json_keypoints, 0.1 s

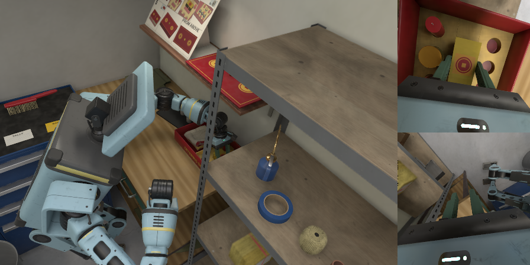R 352 -210 151, 0 0 -100, -100 -8 0, 26. L 668 201 64, 19 -33 -93, -87 -50 0, 53. Base. Camera 354 -795 1182, 12 72 -68, 99 -9 9
{"right": {"points": [352.3, -209.3, 271.2, 375.3, -208.1, 151.2, 329.4, -211.7, 151.2]}, "left": {"points": [645.5, 240.2, 175.5, 636.1, 182.7, 64.5, 699.2, 218.9, 64.3]}, "base": [0.0, 0.0, 0.000]}

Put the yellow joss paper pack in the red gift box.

{"left": {"points": [645.5, 240.3, 169.5, 637.7, 183.6, 58.5, 697.7, 218.0, 58.3]}, "base": [-0.2, 0.1, 0.000]}
